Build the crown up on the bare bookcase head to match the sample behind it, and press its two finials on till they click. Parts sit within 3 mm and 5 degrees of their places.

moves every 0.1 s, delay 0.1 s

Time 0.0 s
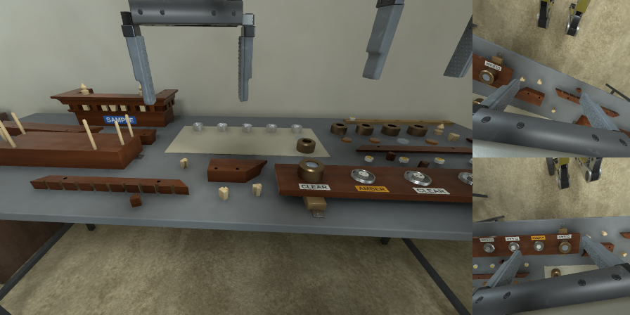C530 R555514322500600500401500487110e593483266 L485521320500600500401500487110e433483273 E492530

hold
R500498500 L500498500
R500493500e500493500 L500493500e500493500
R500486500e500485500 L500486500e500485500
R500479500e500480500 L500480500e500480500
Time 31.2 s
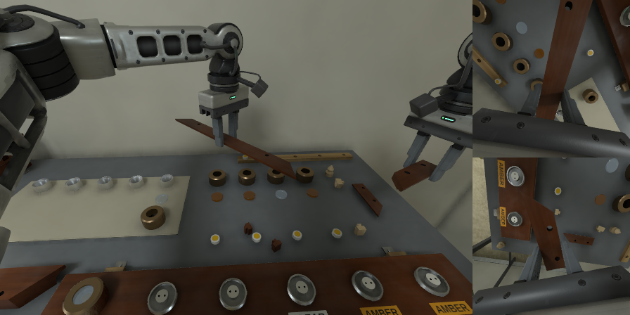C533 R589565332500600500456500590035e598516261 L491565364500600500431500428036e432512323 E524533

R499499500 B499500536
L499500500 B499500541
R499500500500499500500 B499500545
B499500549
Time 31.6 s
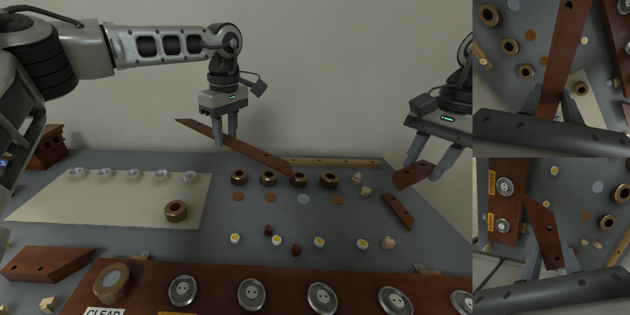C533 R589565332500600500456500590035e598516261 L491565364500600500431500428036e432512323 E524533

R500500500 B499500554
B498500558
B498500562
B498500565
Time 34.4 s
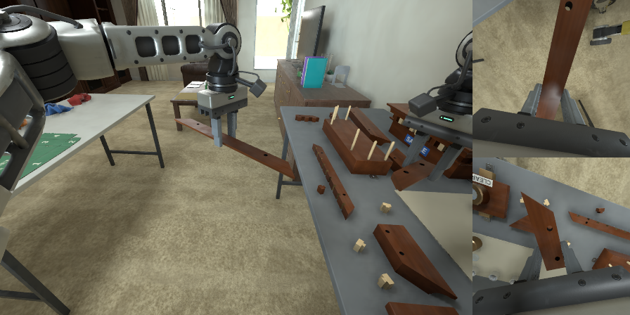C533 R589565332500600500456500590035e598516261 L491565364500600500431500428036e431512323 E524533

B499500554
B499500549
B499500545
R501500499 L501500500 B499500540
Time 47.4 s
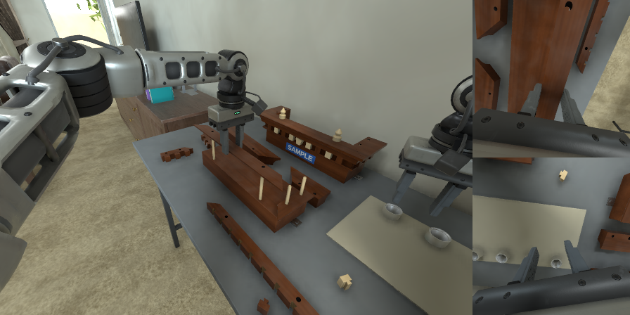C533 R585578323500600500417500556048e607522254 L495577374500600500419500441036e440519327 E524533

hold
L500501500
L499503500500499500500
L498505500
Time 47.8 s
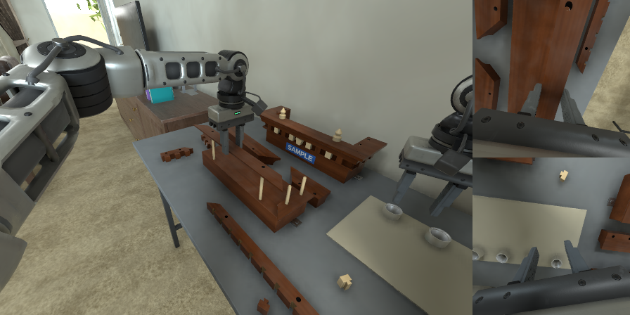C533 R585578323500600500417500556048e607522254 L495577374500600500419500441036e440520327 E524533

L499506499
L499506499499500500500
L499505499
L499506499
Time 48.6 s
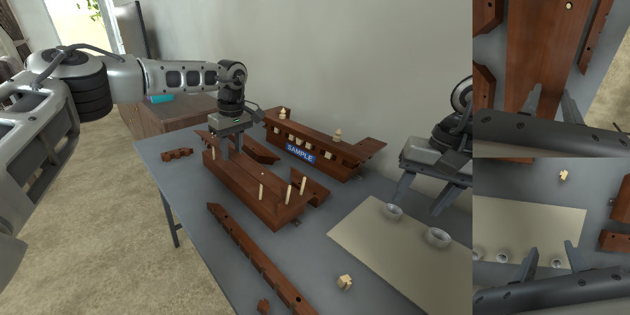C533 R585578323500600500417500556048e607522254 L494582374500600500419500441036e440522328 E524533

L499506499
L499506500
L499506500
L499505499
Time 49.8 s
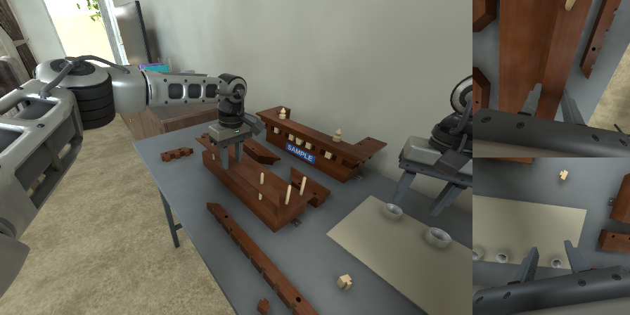C533 R585578323500600500417500556048e607522254 L494590374500600500419500441036e439525328 E524533

L499506500
L499506499
L499506499
L499506500
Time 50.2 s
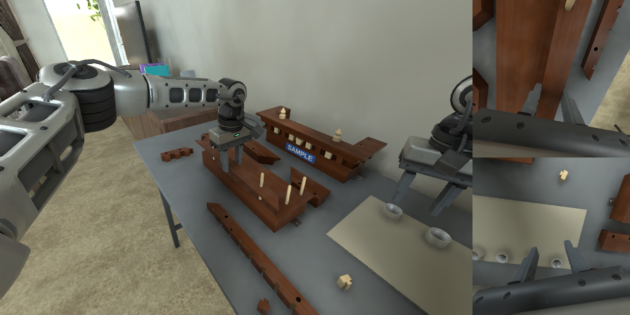C533 R585578323500600500417500556048e607522254 L494592374500600500419500441036e439526328 E524533

L499506500
L499505500
L499505500
L499506500
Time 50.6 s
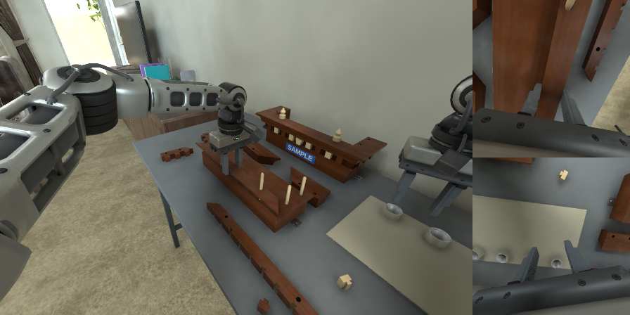C533 R585578323500600500417500556048e607522254 L494595374500600500419500441036e440528329 E524533

L499506500
L499505500
L499506500
L500506500
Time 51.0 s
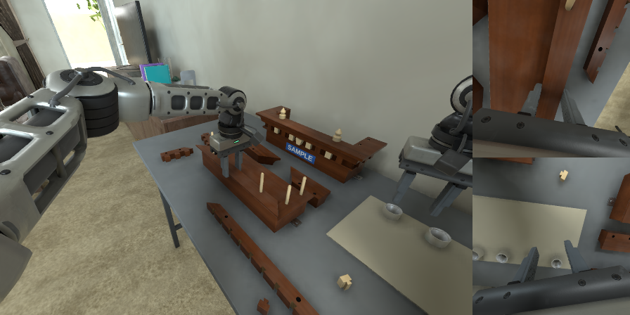C533 R585578323500600500417500556048e607522254 L494597374500600499419500441036e440529329 E524533

L500506500
L500505500
L499505500
hold
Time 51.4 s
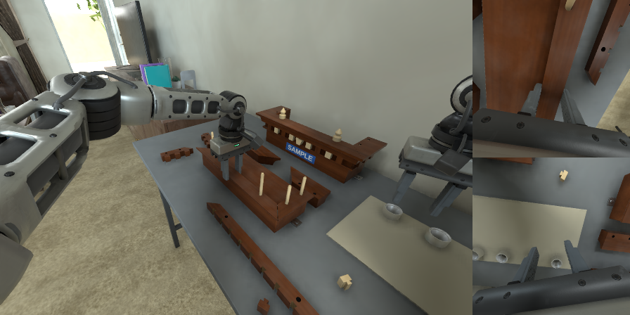C533 R585578323500600500417500556048e607522254 L494600374500600499419500441036e440530329 E524533

hold
L500502500500500501513
hold
hold
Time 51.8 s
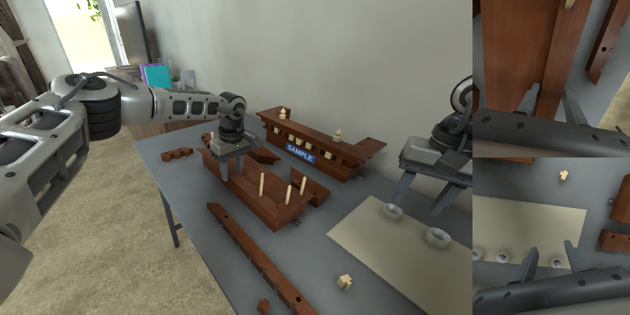C533 R585578323500600500417500556048e607522254 L494600374500600499419499441049e440530329 E524533

hold
L500499500
L500496500
L500492499e500492499
L501484496
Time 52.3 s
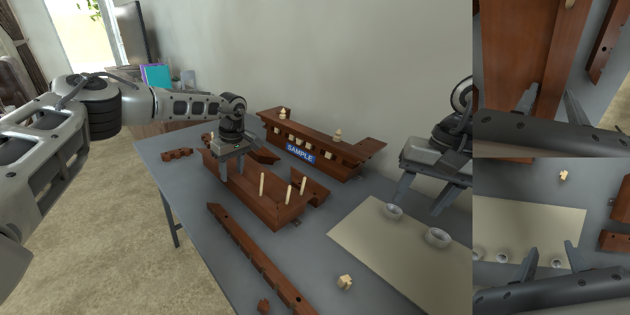C533 R585578323500600500417500556048e607522254 L494599374500600499419499441049e440529329 E524533

L503476493
L505469485
L508465476500500499496
L511465468
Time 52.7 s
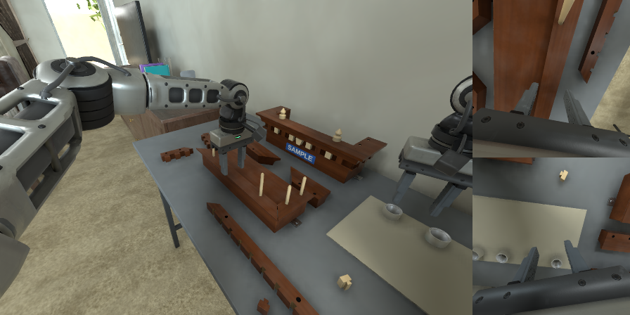C533 R585578323500600500417500556048e607522254 L496588369500600500419500441048e437522327 E524533

L513467461
L514472457
L515477455
L515485454e502483494
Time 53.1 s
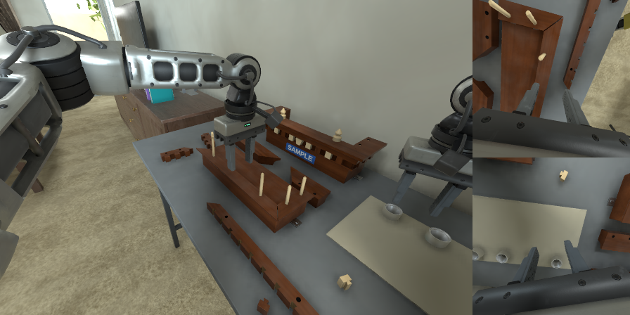C533 R585578323500600500417500556048e607522254 L502575352500600500419500441045e435514324 E524533

L516492453
L515501454
L515509454
L515518455
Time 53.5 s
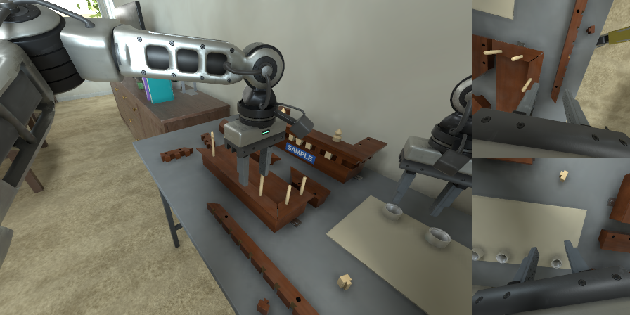C533 R585578323500600500417500556048e607522254 L508572331500600500419500441045e438509323 E524533

L515524457500500500500
L513526462
L511526468
L508521477e517502501
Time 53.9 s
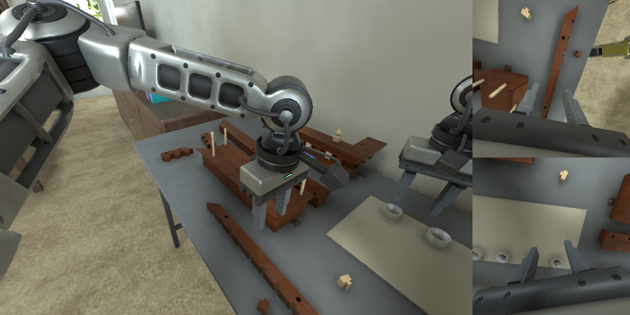C533 R585578323500600500417500556048e607522254 L514583313500600500419500441045e446511324 E524533

Re499496500 L505514485
L503506493
L500502498
hold
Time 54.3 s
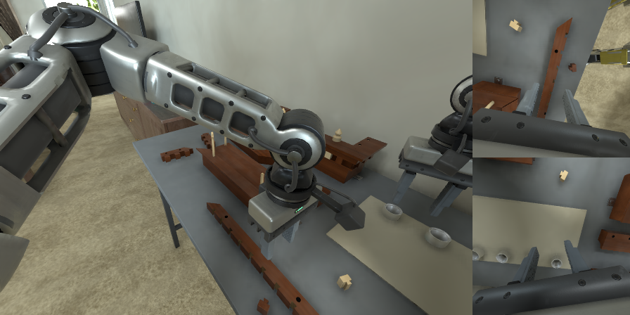C533 R585578323500600500417500556048e607521254 L516588308500600500419500441045e450511324 E524533

L500500500
L500500500
L498504503
L496509506
L492516511
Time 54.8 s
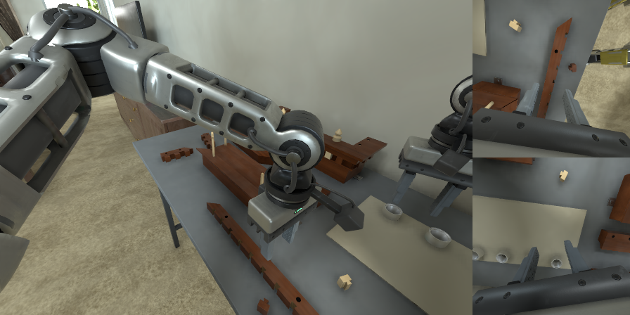C533 R585578323500600500417500556048e607521254 L516589308500600500419500441045e449512325 E524533

L489523516
L487528518
L487529518
L489528514
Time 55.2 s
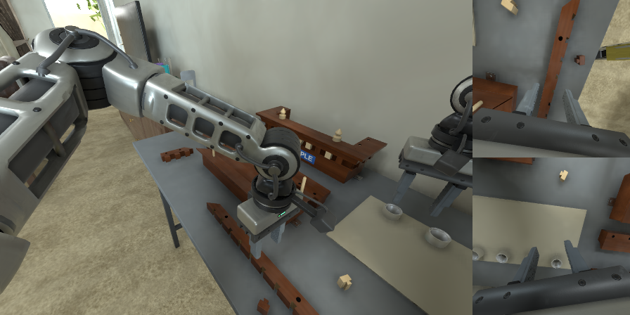C533 R585578323500600500417500556048e607521254 L511600315500600500419500441045e444519327 E524533

L493526510
L496523505
L499520502
L500514500
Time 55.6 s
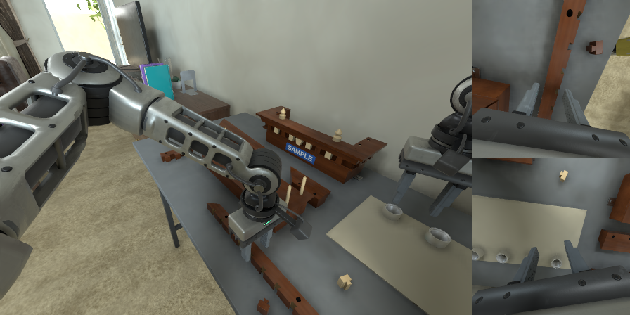C533 R585578323500600500417500556048e607521254 L508611319500600500419500441045e444525329 E524533

L500509500e505500500
L500504500e502500500
Le501500500
hold
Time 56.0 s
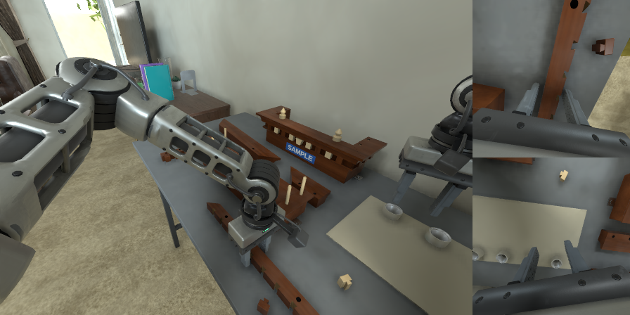C533 R585578323500600500417500556048e607521254 L508614319500600500419500441045e445525329 E524533

L500500500500500500460
L500500500500500500460
L500500500500500500470
hold
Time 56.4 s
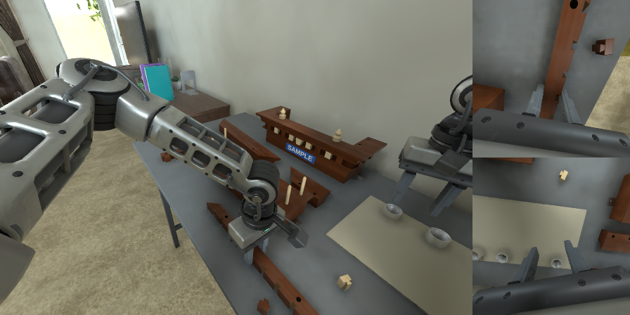C533 R585578323500600500417500556048e607521254 L508614319500600500419500441028e445525329 E524533

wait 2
L500496500
L500491501
L499483505
L498476510
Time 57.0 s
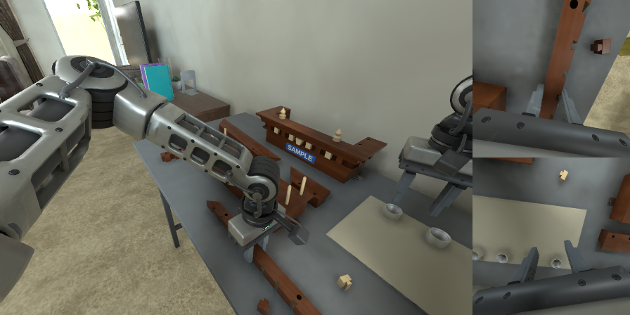C533 R585578323500600500417500556048e607521254 L508610320500600500419500441028e443523328 E524533

L496469517
L495465523
L494464528
L493465531
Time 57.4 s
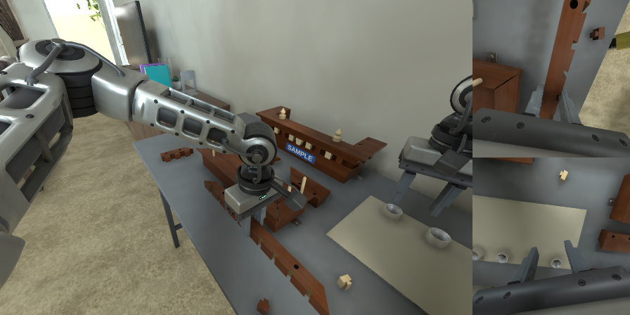C533 R585578323500600500417500556048e607521254 L506596329500600500419500441028e437518326 E524533

L492466534
L492468536
L492472537e499492497
L492476538
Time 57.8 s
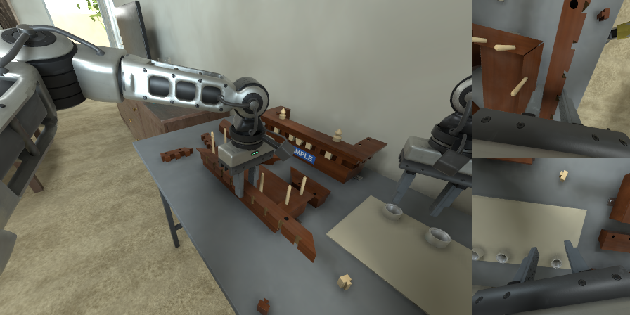C533 R585578323500600500417500556048e607521254 L502582345500600500419500441028e434515325 E524533

L491480540
L491484542
L491489542
L491495540
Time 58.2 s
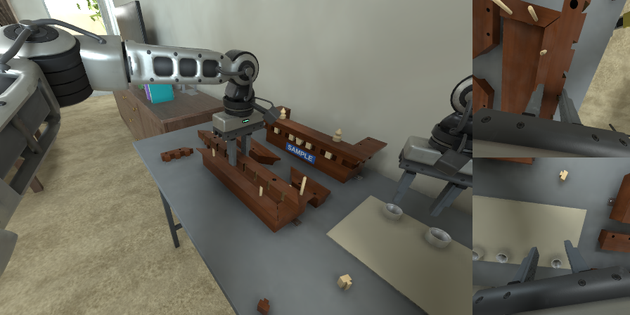C533 R585578323500600500417500556048e607521254 L498575363500600500419500441028e437515325 E524533

L492501533
L495503525
L497504514
L499503506
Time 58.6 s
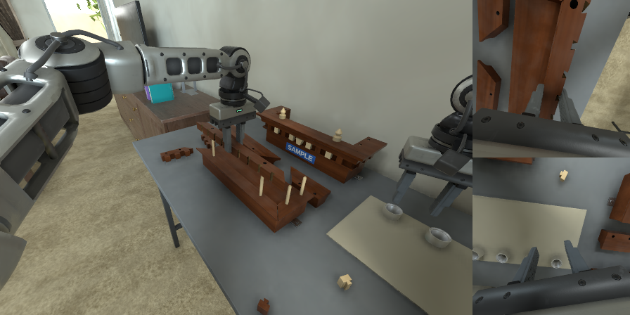C533 R585578323500600500417500556048e607521254 L496576374500600500419500441028e441518327 E524533

L499502502
hold
L500500500
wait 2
L500501499
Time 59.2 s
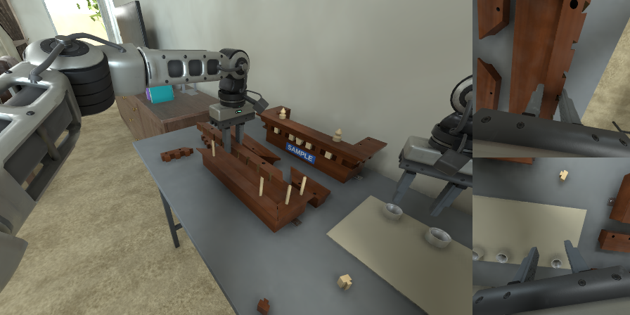C533 R585578323500600500417500556048e607521254 L495576375500600500419500441028e441519327 E524533

L500502499499500501500
L499504500
L500506500
L499510500
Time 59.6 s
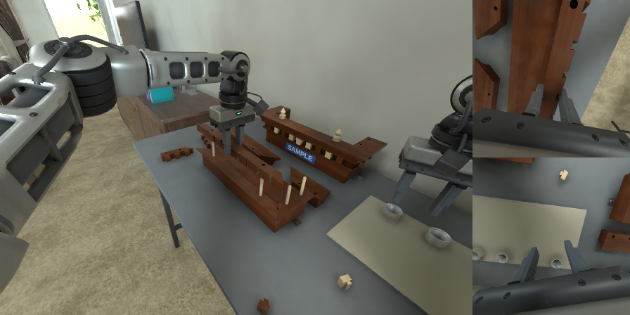C533 R585578323500600500417500556048e607521254 L495578375499600499419499441028e442520327 E524533

L499514499
L499518499
L499521500
L499522500e501506501
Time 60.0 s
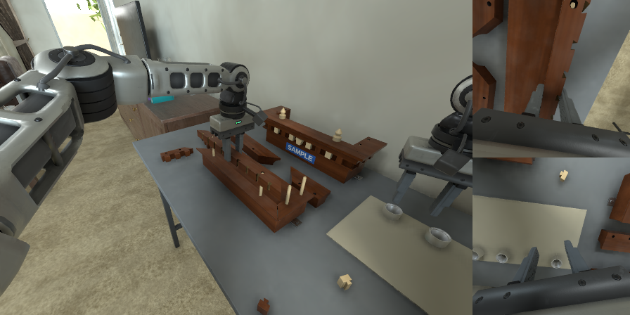C533 R585578323500600500417500556048e607521254 L495586375500600500419499441028e441523328 E524533

L499521500
L500518499
L500516499
L500512500
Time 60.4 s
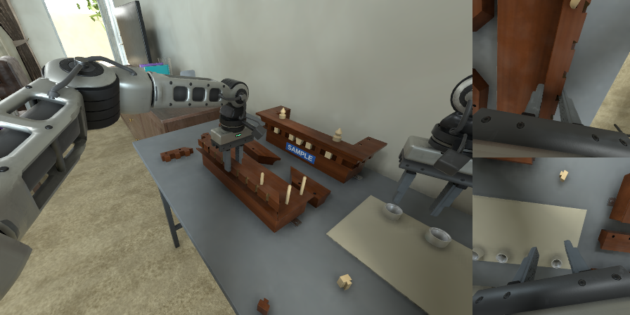C533 R585578323500600500417500556048e607521254 L495594375500600499419499441028e442526328 E524533

L500507500
L500503500
hold
hold
R500498500500503500500 L500501500500500500512
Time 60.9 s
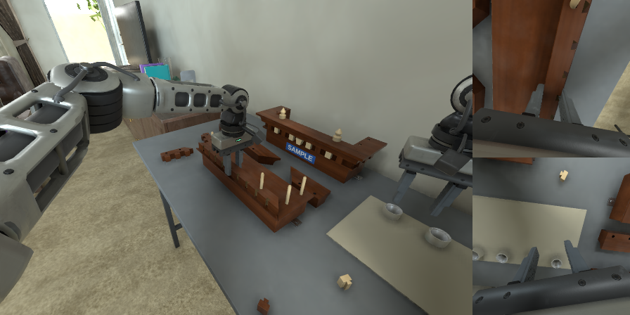C533 R585578323500600500417500556048e607521254 L495596375499600499419499441028e442527329 E524533

R500495500500506500500 L500500500
R500491500500512500500 L500496500
R500488500500518500500 L500490500
R500484500500523500500 L500482500500496500500
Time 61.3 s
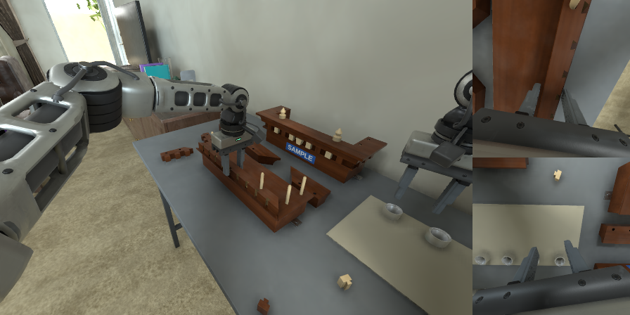C533 R585574323500600500428500570048e606519254 L495594375499600499419499441040e442526329 E524533

R500482500500526500500 L500476500500492500500
R500483500500524500500 L500473500500484500500
R500486500500520500500 L500473500500476500500
R500490501500514500500 L500474500500470500500
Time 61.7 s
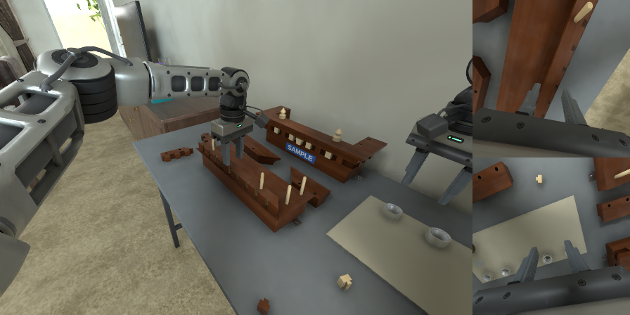C533 R585567323500600500457500590048e605515253 L495583375500600499436499424040e442521327 E524533

R500494500500509500500 L500475500500465500500
L500477500500463500500e503485496
L501477500500464500500
L501478500500467500500
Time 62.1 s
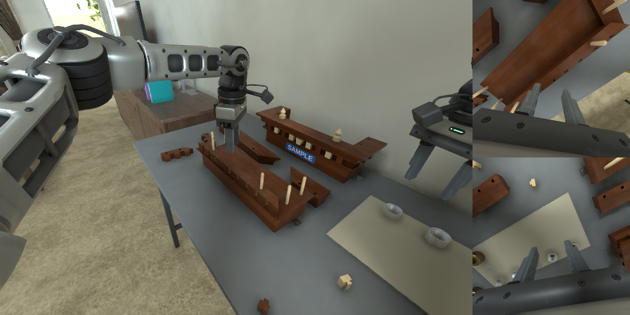C533 R585566323500600500465500594048e605515253 L495572375500600499484499401040e443515326 E524533

L500481500500471501500
L500487500500479501500
L500492500501487500500
L500497500
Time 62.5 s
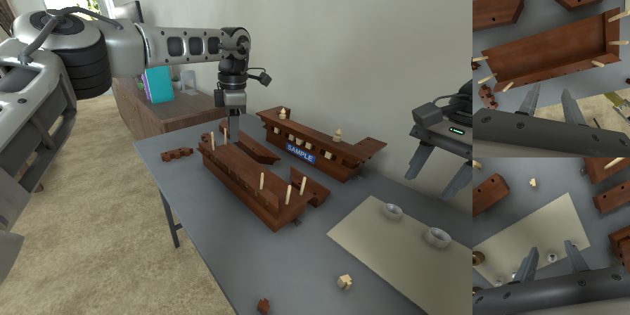C533 R585566323500600500464500593048e605515253 L495566375500600500518500402040e444512325 E524533

L499499500500499500500
hold
hold
L501500500500500500500
B495500494
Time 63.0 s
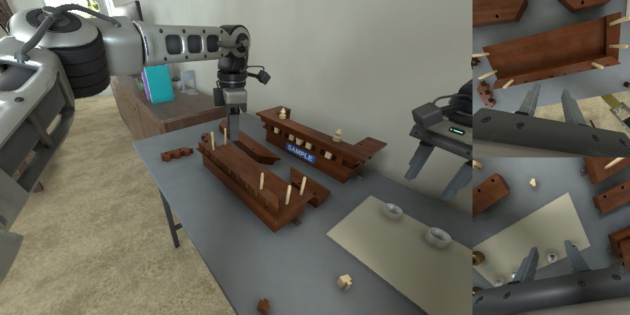C533 R585566323500600500464500593048e605515253 L495565375500600500519500402040e444511325 E524533

B486500484
B476501472
B467501461
R500499499 B459502452
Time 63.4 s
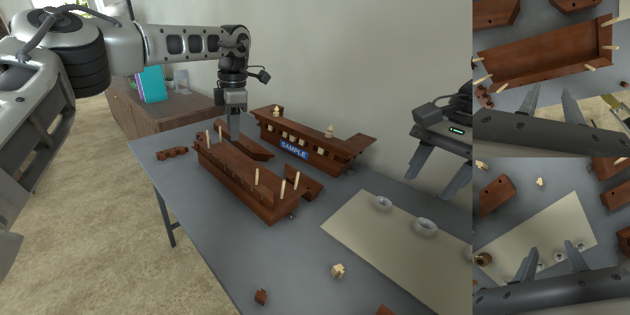C533 R585566323500600500464500593048e605515249 L495566375500600500519500402040e445512323 E524533

R501499498 L501500499 B451502443
R501499498500501500500 B445503436
L501499499 B441504430
B438505426
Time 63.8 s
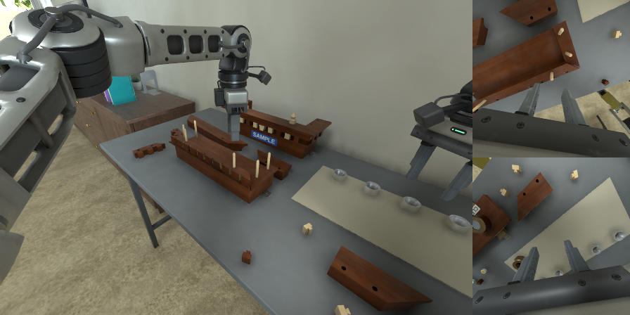C533 R585566322500600500465500594048e604515247 L496566375499600500519500402040e445512323 E524533

B435505424
B435504423
B436504424
B439504427
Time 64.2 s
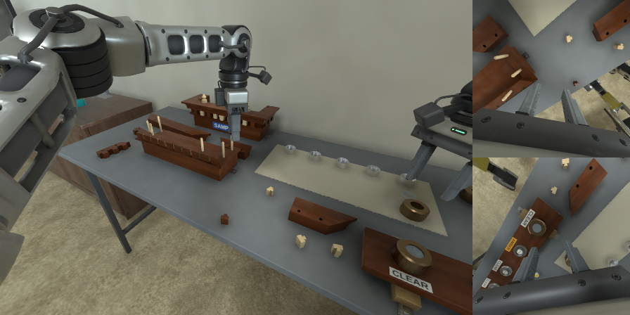C533 R585566322500600500465500594048e604515247 L496565375499600500519500402040e446512323 E524533

B443504432
B448504439
B454503446
R499500501 B462501455
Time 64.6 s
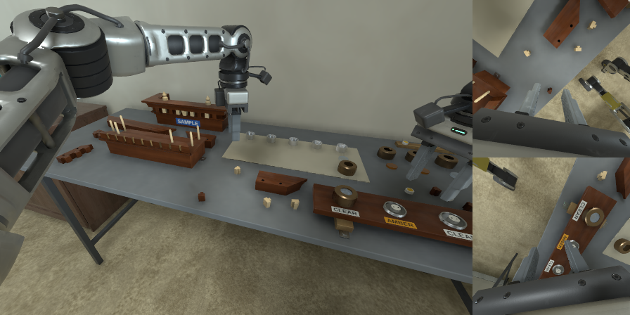C533 R585566322500600500465500594048e605515249 L496565375499600500519500402040e445512324 E524533

L499501501 B471501465
R500501502 B480501476
R499501502 B490500488
R499501502500499500500 L499500501
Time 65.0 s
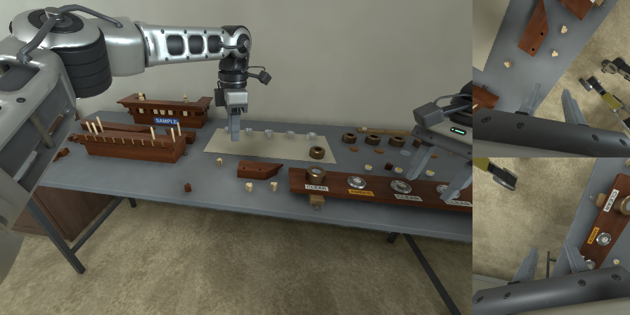C533 R585565323500600500465500594048e605515253 L496566375499600500519500402040e444512325 E524533

hold
hold
hold
L500500500
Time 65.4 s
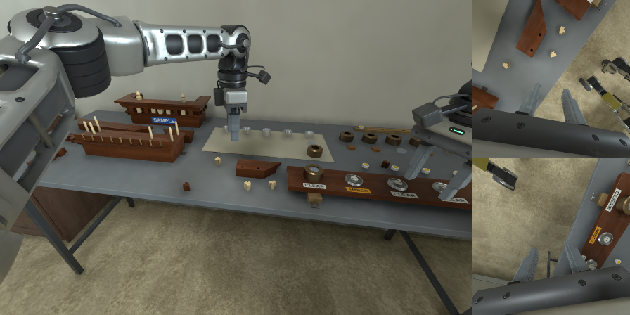C533 R585566323500600501464500593048e605515253 L495565375500600500519500402040e444512325 E524533

R500500500
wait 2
B502500498
B507500492
B514500484
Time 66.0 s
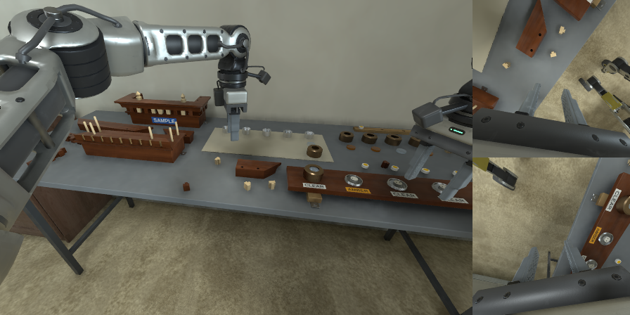C533 R585566323500600501464500593048e606515253 L495565375500600500519500402040e445512326 E524533

B522499475
R501501500 B530499466
R502501500 L502500501 B537499458
B543498451
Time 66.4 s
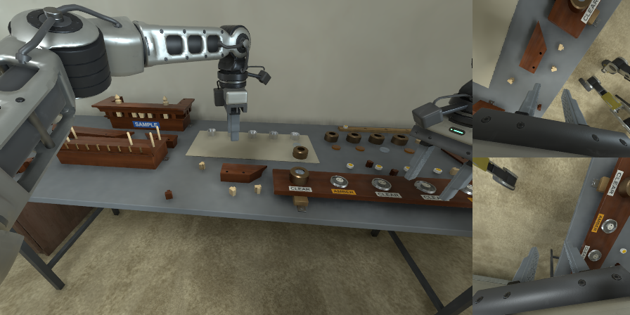C533 R585566323500600501464499593048e607515253 L495565375500600500519500402040e447512328 E524533

L501501500 B549497444
B554497438
B558497433
L501500500 B562496428
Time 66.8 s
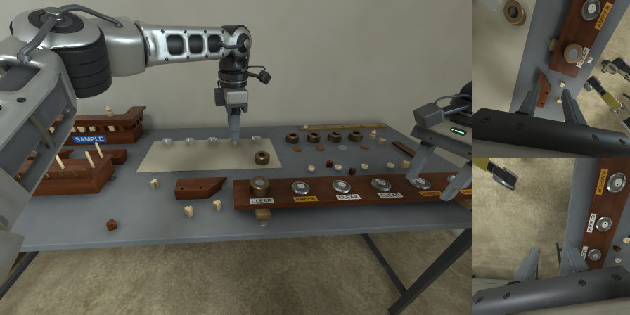C533 R585566323500600501464499593048e607515253 L496566375500600500519500402040e448512329 E524533

R501500499 B566495425
B568495422
B569495420
B570495420
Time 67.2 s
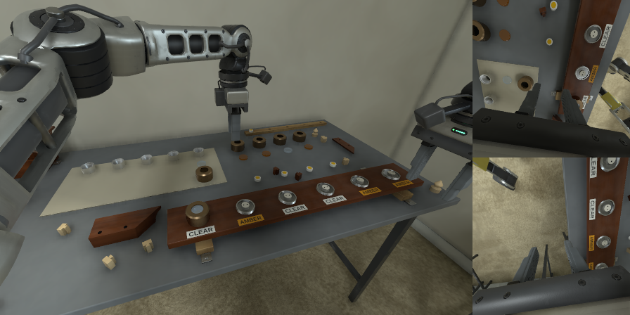C533 R585566322500600501464500593048e608515253 L496566375500600500519500402040e449512330 E524533

B570495420
B568495421
B566495423
B564495426
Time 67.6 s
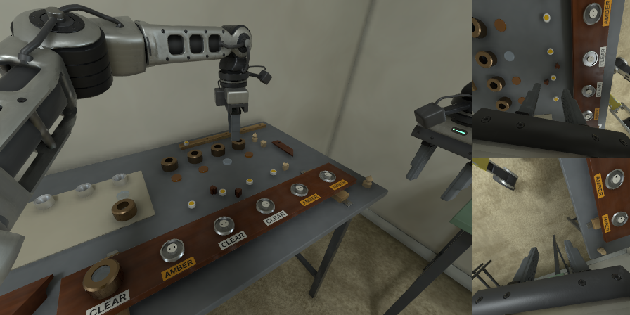C533 R585566322500600500464500593048e608515253 L496566375499600500519500402040e449512329 E524533

B561496430
B557497435
B552497440
B546497446
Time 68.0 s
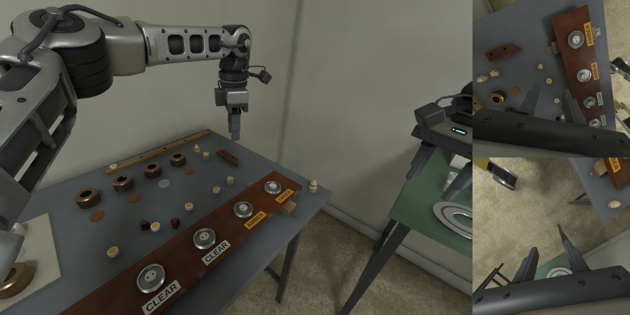C533 R585566322500600500464500593048e607515253 L496566375499600500519500402040e448512328 E524533

R500500500 B540498454
B534499462
L498500500 B527500469
R499500500 B520500477
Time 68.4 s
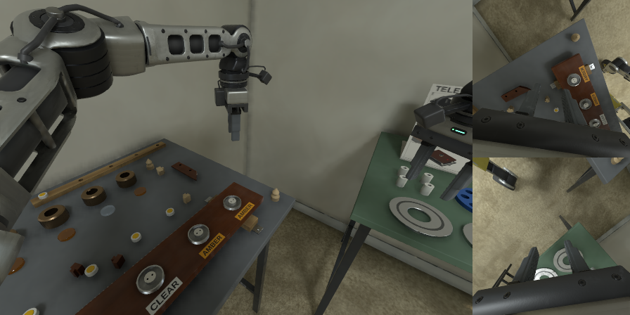C533 R585566322500600500464500593048e606515253 L496566375499600500519500402040e446512326 E524533

B512500486
R498499500 L498499499
hold
hold
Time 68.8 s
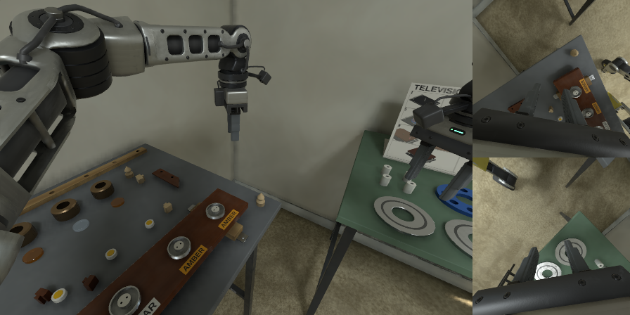C533 R585566323500600500464500593048e605515253 L495566375499600500519500402040e443512324 E524533

hold
hold
hold
hold
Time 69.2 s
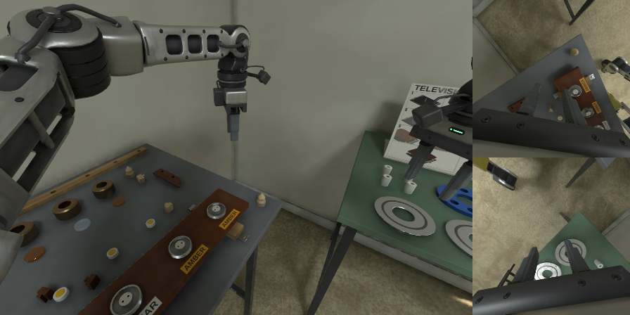C533 R585566323500600500464500593048e605515253 L495565375500600500519500402040e444512325 E524533

L495502501500499500500
L489505502500498500505
L480510504500496500500
L472514505500494500500
L464518506500492500500
